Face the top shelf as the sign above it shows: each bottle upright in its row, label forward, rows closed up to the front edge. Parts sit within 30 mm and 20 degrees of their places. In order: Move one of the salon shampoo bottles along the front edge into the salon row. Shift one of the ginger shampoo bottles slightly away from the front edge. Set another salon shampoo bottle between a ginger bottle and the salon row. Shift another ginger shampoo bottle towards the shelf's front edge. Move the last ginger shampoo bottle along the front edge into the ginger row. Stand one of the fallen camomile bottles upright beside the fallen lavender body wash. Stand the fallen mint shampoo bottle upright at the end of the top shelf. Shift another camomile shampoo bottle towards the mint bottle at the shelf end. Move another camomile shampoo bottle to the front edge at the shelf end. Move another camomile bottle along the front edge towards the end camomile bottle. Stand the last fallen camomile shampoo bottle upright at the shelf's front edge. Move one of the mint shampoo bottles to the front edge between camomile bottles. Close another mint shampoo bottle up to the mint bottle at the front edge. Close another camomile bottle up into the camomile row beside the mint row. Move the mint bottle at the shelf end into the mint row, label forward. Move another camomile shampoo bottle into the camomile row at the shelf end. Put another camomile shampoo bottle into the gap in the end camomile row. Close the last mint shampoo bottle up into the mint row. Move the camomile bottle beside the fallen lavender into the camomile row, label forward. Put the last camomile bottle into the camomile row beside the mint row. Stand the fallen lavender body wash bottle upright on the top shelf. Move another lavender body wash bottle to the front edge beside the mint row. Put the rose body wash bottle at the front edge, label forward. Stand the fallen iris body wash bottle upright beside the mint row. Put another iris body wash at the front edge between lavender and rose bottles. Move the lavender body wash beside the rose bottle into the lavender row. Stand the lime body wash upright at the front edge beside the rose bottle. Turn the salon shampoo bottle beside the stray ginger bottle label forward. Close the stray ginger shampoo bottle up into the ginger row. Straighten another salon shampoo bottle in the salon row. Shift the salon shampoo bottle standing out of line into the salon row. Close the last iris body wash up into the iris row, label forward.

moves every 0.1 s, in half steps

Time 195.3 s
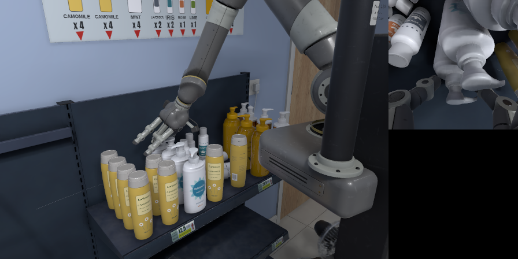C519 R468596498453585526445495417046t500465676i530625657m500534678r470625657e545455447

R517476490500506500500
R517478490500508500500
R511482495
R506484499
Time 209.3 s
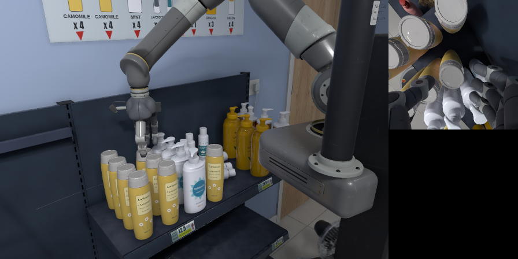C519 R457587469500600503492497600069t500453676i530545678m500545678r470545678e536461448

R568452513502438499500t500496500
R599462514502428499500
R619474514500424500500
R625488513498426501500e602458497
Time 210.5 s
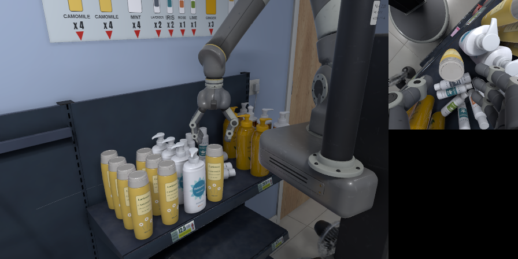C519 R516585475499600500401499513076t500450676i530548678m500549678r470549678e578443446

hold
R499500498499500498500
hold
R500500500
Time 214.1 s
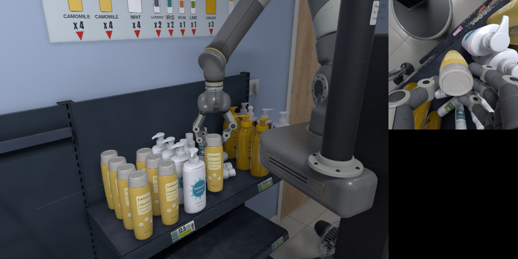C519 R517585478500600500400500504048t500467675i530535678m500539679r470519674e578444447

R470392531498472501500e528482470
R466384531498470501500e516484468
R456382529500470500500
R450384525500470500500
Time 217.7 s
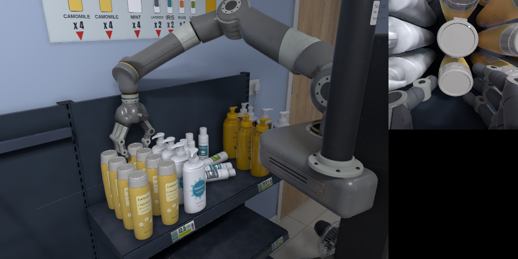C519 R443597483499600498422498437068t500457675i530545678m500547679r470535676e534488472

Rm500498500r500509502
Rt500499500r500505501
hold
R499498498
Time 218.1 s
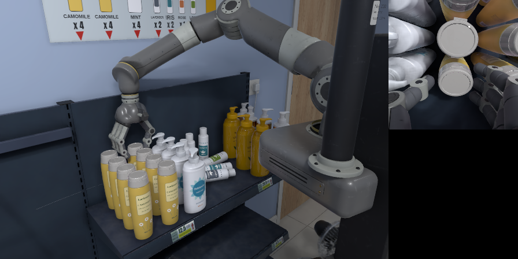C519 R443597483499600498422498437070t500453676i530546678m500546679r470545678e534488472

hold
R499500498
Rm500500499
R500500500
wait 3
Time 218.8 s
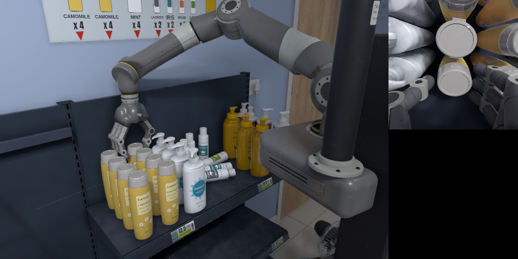C519 R443597483499600498422498437070t500453676i530546678m500546678r470545678e534488472

R501482497500502500500
R503464497500506500500
R512448492502514499500
R519444489501522497500t500504500i500496500m500496500r500496500
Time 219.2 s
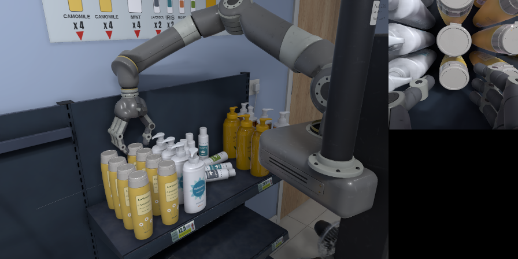C519 R444591482499600498419498442070t500453676i530546678m500546678r470545678e535483471

R526450490501526497500t500512500i500488500m500488500r500488500
R532462498499528498500t500512500i500488500r500488500
R544472509497530499500t500512500i500487500m500488500r500488500
R554480517497534499500t500512500i500487500m500488500r500488500
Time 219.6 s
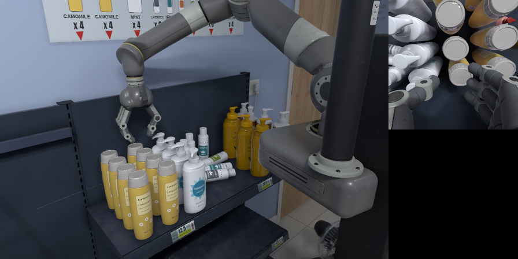C519 R451582482499600498408499460047t500464676i530533678m500534678r470533678e542474468

R563484522497538499500t500512500i500493500m500488500r500489500e554470506
R566488524496538502500t500505500i500494499m500495500r500495500
R568492528496540502500t500505500i500496500m500496500r500497500
R568494528496542502500t500505498i500495499r500497499
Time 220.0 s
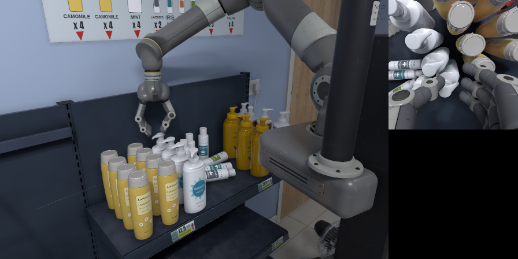C519 R466579487498600497401497489028t500473676i530524678m500524678r470524678e554467469

R565496527497542503500t500502500i500498500r500499500
R568500528497542503500t500505498i500498499m500498499r500497499
R568506528498542501500t500499501i500501500m500501500r500501500
R565512525498542501500t500499501m500500501r500500501
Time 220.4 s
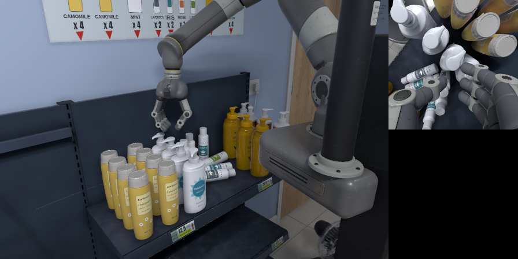C519 R481579493494600497403495522022t500477675i530522678m500522677r470522677e565461467

R560518521499540503500m500500501r500501501
R559524519499538503500e534488497
R558534515500536500500e525494502
R552540513499536498500
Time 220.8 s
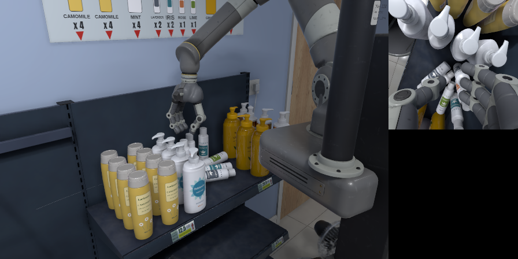C519 R494585497492600498414494550024t500475676i530523678m500523678r470523678e573458466

R549546510501536497500
R550552508501536497500
R552562507501538497500
R554576512500544496500
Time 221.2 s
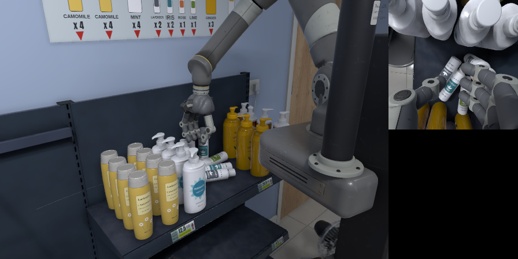C519 R505597499493600500431495573024t500475676i530523678m500522678r470523678e572459467

R550588519500552496500
R543596522499554494500
R530582522499544494500
R517562518497534495500
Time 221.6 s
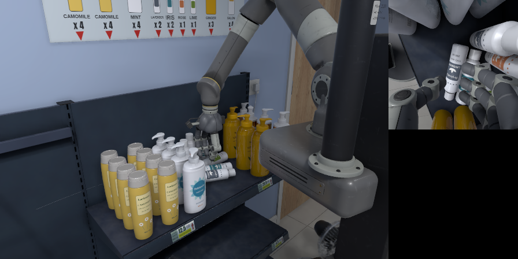C519 R514616504498600500463499593024t500475676i530523678m500522678r470523678e565467473

R510540513498522496500
R508524507501514497500
R502512504
R500502500500502500500
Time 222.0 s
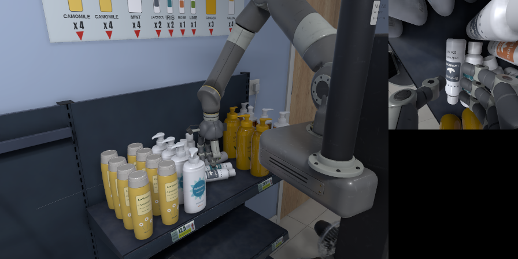C519 R516623506500600500474500597024t500475676i530523678m500522678r470523678e562471476

hold
hold
R500524500
R499548498e485534520
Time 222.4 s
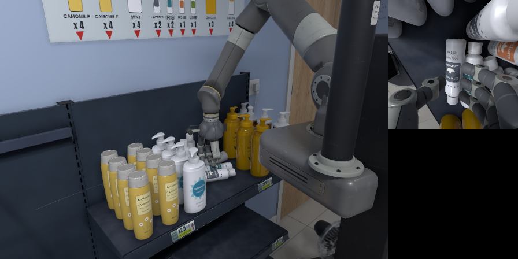C519 R516624506500600500475500597024t500475676i530523678m500522678r470523678e561472477

R499552498e485536520
R502538499
R502516490
R504500480
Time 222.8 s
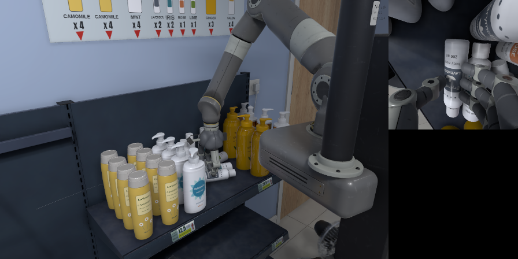C519 R516633505500600500475500597024t500475676i530523678m500523678r470523678e559478480

R506496475
R508498470
R509500467m500499499r500499499
R509500467
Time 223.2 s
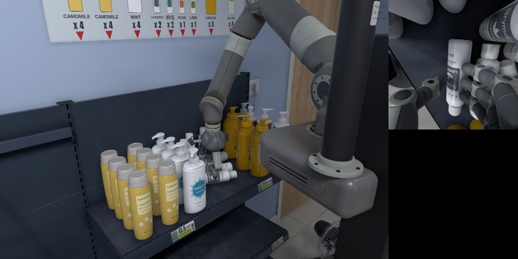C519 R517631499500600501475499597024t500475676i530523678m500523678r470523678e557474477

R509502467
R509504472i500500501
R507506477m500501501
R504506480r500501501
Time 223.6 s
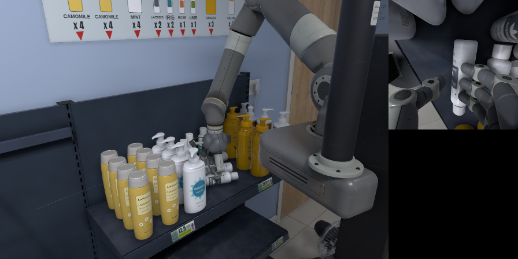C519 R519631493500600500475499597023t500475676i530521677m500521677r470521677e556472474

R503504488m500502501
R501502497i500502501
R500500500i500502501m500503501r500502501
Ri500503501
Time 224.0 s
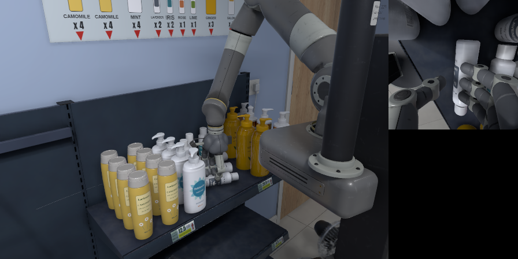C519 R519631492500600500475500597023t500475676i530521678m500522678r470522678e555472473

R500498500r500502501
R500496500
R500488500m500501500
R500476500i500500499m500499500r500499500
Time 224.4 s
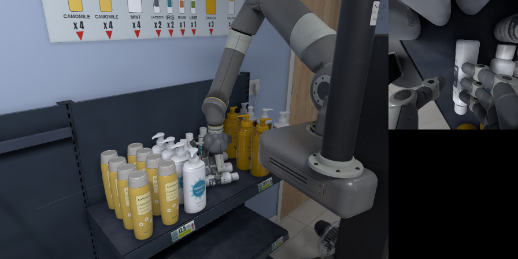C519 R519630492500600500475500597025t500475676i530524679m500524678r470523679e556471473

R502460499r500499500
R502454499i500499500
R500470500
hold
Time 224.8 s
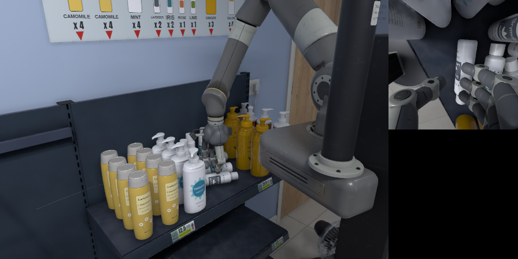C519 R519622492500600500475500597024t500475676i530523678m500523678r470522678e560465470

hold
R500500500
hold
R500488500
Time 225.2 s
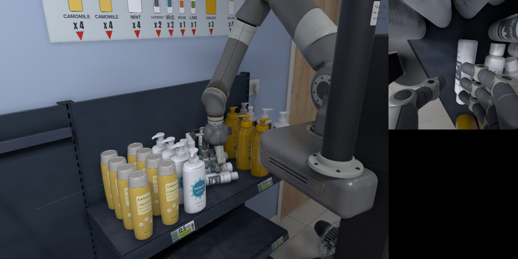C519 R519622492500600500475500597024t500475676i530523678m500523678r470522678e560465470

R500468500
R500456500
R500456500e526476484
R500468500e519482489
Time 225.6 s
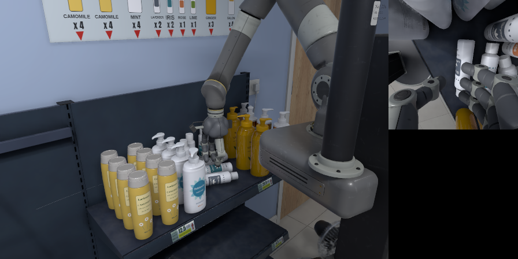C519 R519614492500600500475500597024t500475676i530523678m500523678r470522678e565460466

Re509492496
hold
hold
hold
Rt500497501i500505501m500503501r500506501
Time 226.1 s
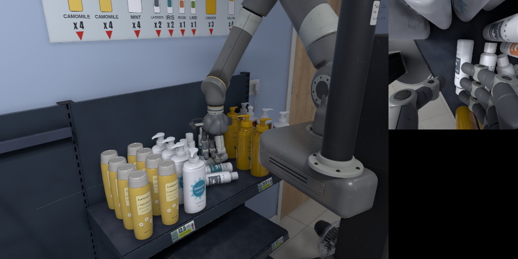C519 R519612492500600500475500597024t500475676i530523678m500523678r470522678e566459466

Rt500481506i500525506m500519505r500525506
Rt500456506i500566499m500544505r500566499
Rt500440500i500578488m500557500r500578488
Rt500450494i500566478m500548494r500567479
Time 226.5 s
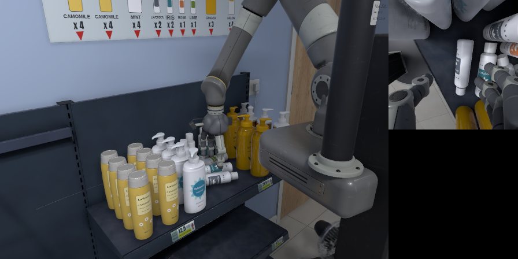C519 R519612492500600500475500597101t500438683i530581681m500563684r470581681e566459466

Rt500468492i500541478r500541478
Rt500486495r500522485
Ri500510492
Ri500505496r500505496
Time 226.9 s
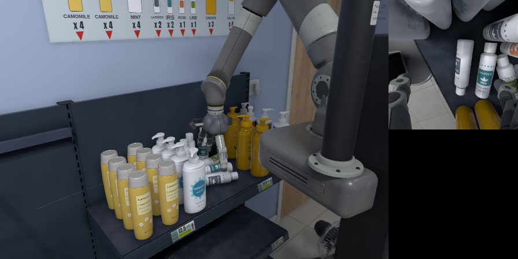C519 R519612492500600500475500597152t500408676i530622659m500590678r470623658e566459466

R503500501500496500500t500507499m500491500
R509500500500490500500t500512500m500488500
R517502499500480500500m500488500
R524502500501470502500t500509499m500489499
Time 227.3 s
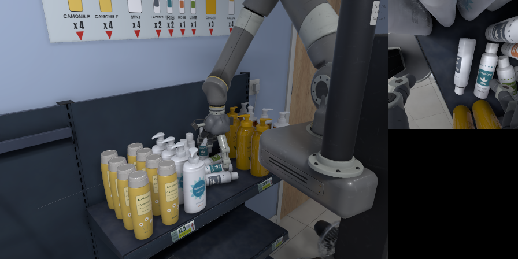C519 R521612492500600500466500594136t500418676i530625657m500578678r470625657e567459466

R527504501501462502500t500508500m500489500
R529506500501456502500t500507500m500488500
R529506500500454500500t500507499m500487500
R525506502500454500500t500507499m500488500
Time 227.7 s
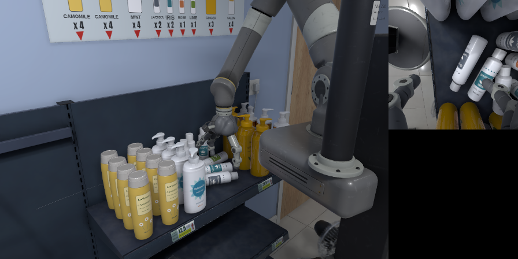C519 R527613492499600500438499579113t500427676i530625657m500563678r470625657e573459468

R520506504500454500500t500508499m500488500
R515508504500454500500t500508500m500488500
R511508504499454498500t500509500m500488500e524516520
R509508505499454498500t500510500m500488500e523516520
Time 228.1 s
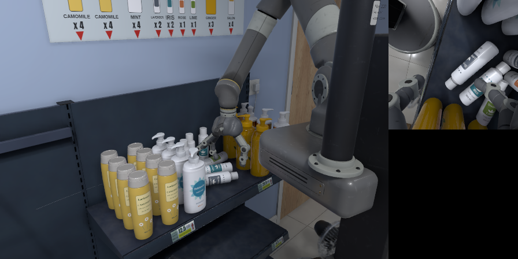C519 R531615493499600500414500551090t500435676i530625657m500548678r470625657e578461471

R506508508499454498500t500510500m500489500e514514516
R503510507499454498500t500510500m500495500
R501508506499454498500t500510500m500496500
R501508506499454498500t500511500
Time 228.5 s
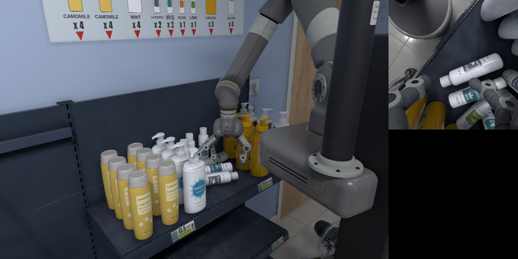C519 R532617494501600499402501518070t500447676i530625657m500539678r470625657e581465475

R501508506501452497500t500512500
R501508506501452497500t500501500m500498500
R501510506501454497500t500506499i500498502m500487497r500498502
R502510508500454500500t500503500i500500499m500499500r500499500
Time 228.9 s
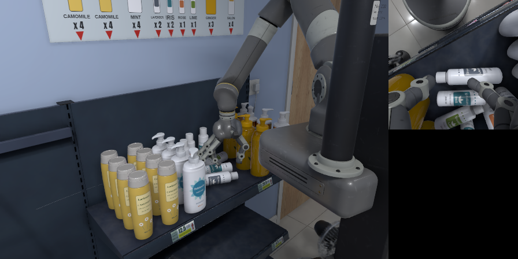C519 R532619496503600500402503481057t500454676i530624657m500535677r470625657e581467477

R501508506500454500500t500505500m500503500
R501508506501454497500t500504500m500506501r500502498
R500510504503452497500i500503497r500503497
R498510505502452499500i500503497r500503497e504510509
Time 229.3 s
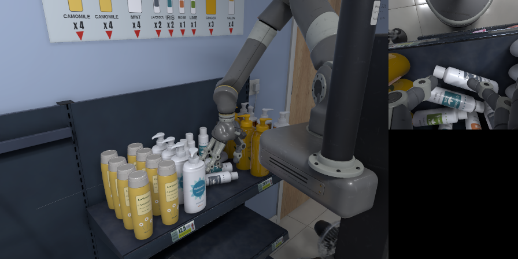C519 R532621497504600501415504447054t500459676i530620661m500537678r470621660e582470479

R499508507502454499500i500503497r500505496e509510509
R501508506502454499500r500505496
R498508505502454499500i500503497
R498508505502454499500i500506495
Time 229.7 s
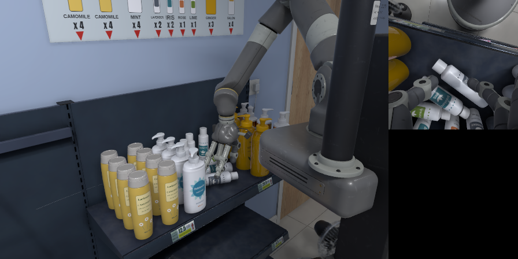C519 R532623498504600504440505420054t500460676i530618663m500537678r470624658e583472481

R501508506502452499500
R501510506502452499500i500505496
R500510504502454499500i500503497
R498508505503454501500
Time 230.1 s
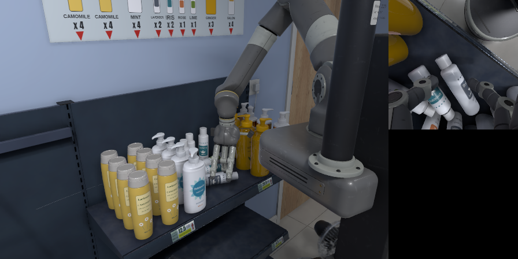C519 R532625500502600506473506404054t500460676i530623658m500537678r470625657e583473482

R500508504503454501500
R500508504503454501500
R500508504503458501500
R500506504503466501500e509508505
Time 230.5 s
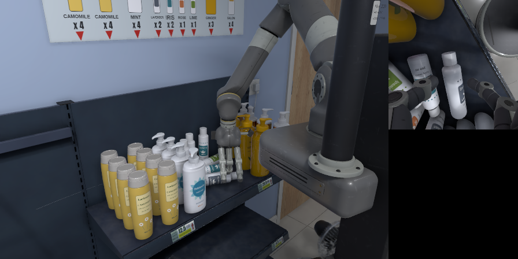C519 R532627501499600508508508401054t500460676i530625657m500537678r470625657e584474483

R502504504502472499500
R501504502502480499500
R499502503500488500500
R500502500500494500500
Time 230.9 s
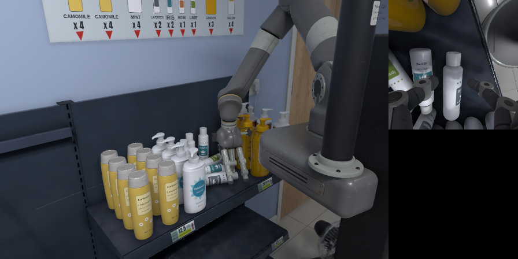C519 R531628502498600509524509403054t500460676i530625657m500537678r470625657e585475483

R500500500
hold
hold
hold
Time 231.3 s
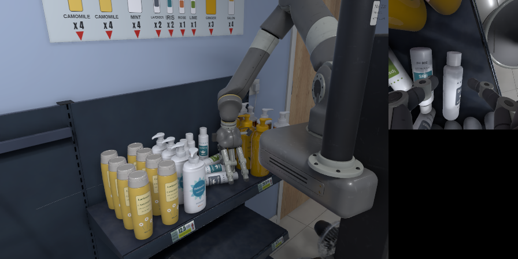C519 R531628502498600509525509404054t500460676i530625657m500537678r470625657e585475483

R501530502
R500558504t500504500m500497500
R499562507t500511500m500489500
R498546505t500512500m500489500
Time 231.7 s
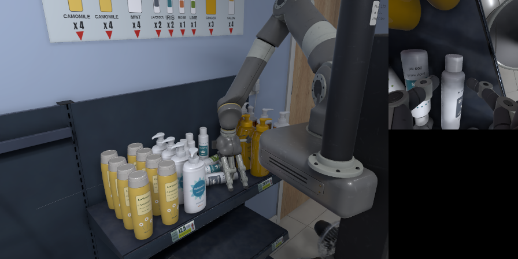C519 R531637503498600509525509403047t500463676i530625657m500533678r470625657e581482487

R500524500t500512500m500489500
Rt500502499i500499501m500497499r500499500
Rt500505498i500495505m500491497r500497503
Rt500509497i500493506m500484495r500493506
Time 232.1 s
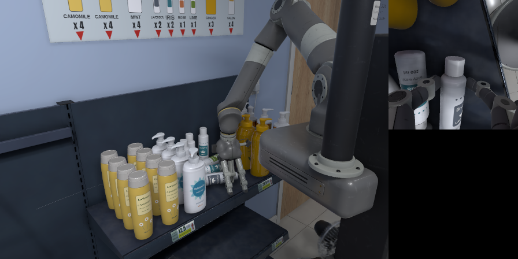C519 R531640503498600509525509404042t500466676i530623658m500531678r470623658e579484488

Rt500510497i500493506m500484495r500492506
Rt500511497i500492506m500483495r500490508
Ri500492506r500493505
Ri500492506r500497502
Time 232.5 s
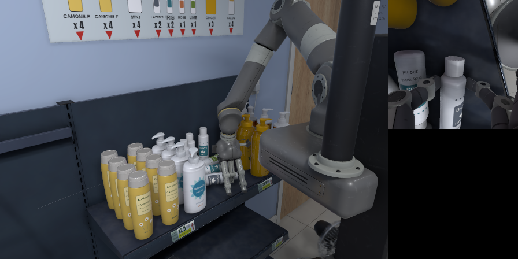C519 R531640503498600509525509404040t500467675i530614666m500530677r470610669e579485488

Ri500492505r500499501
R502500499i500493505r500501499
R502492499
R502480499i500496502
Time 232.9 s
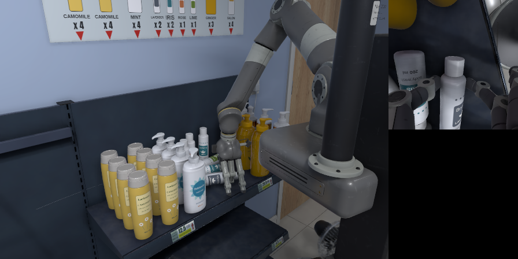C519 R531640503498600509525509404040t500467675i530606671m500530678r470607671e580484488

R499458498i500502499r500497502e522472485
R497440499i500502498r500495503
R497430499i500499500
R495430498
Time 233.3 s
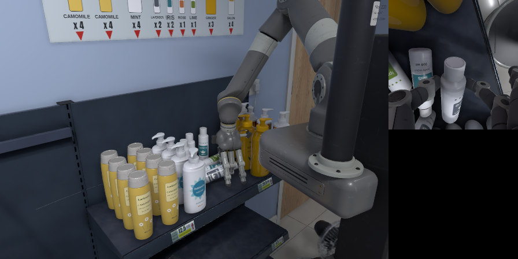C519 R531628502498600509525509404040t500467675i530605672m500530678r470604673e584476483

R490430498i500495503r500498501
R486434498i500495503r500498501
R480440496499500498500
R475450494498500492500
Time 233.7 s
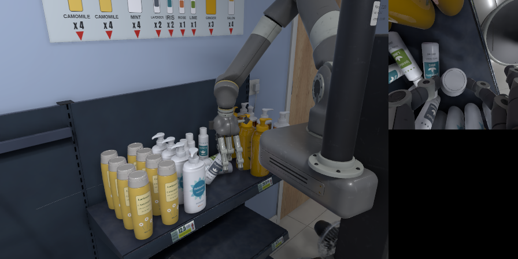C519 R528614502499600509525509404040t500467675i530600675m500530678r470602674e587467477

R476466496501500473500i500499500r500498501
R479480497501502455500
R479486498502504446500e384530507
R487492500503504444500i500498501r500498500
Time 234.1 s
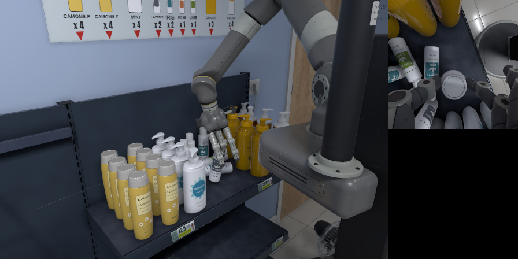C519 R524608501527596509525502403040t500467675i530598675m500530678r470600674e570468476

R494498501503504446500
R493502499505504449500i500497501r500498501
R493502499504504465500r500496502
hold
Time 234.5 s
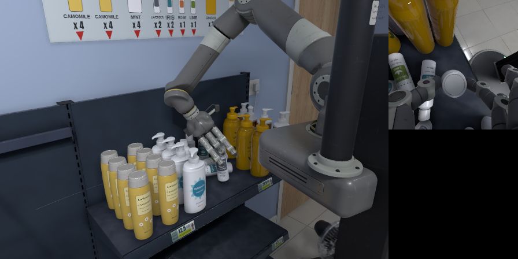C519 R523608500558581509522496403040t500467675i530595676m500530678r470597675e548478475

hold
hold
hold
R498500501
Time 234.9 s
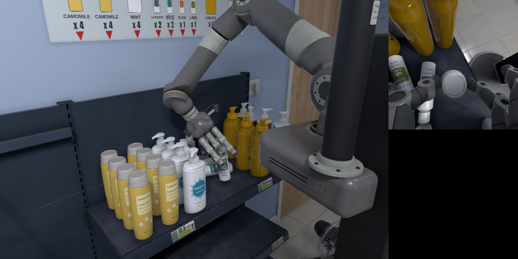C519 R523608501558581509522496402040t500467675i530595676m500530678r470595677e547479475

hold
hold
R498500501
hold
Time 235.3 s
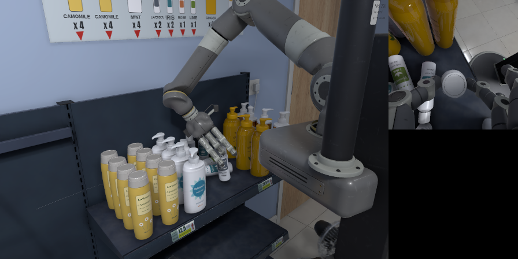C519 R523608501558581510522496402040t500467675i530595676m500530678r470595677e547479475

hold
R511492506500516504500
R524486513501532511500
R536492521500542524500
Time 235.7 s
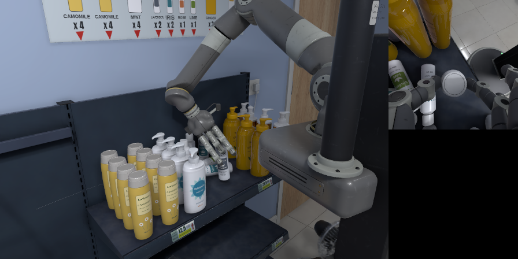C519 R525607502556583503510497401040t500467675i530595676m500530678r470595677e551478477

R542502520503548534500
R540510519505546531500e596486522
R530516517504538518500
R517520512502524508500
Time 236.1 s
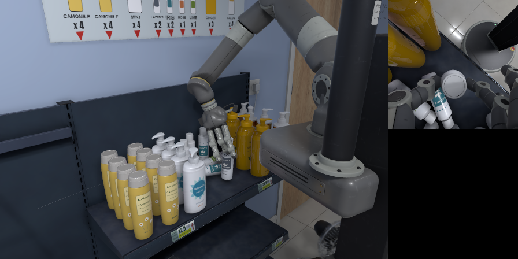C519 R533609506539592491481499402040t500467675i530595676m500530678r470595677e569475481

R504524505499510503500t500508498i500499500m500488497
R502516499t500503499i500499500m500496499
Rt500499500i500501500m500501500
Rt500498500i500501500m500502500
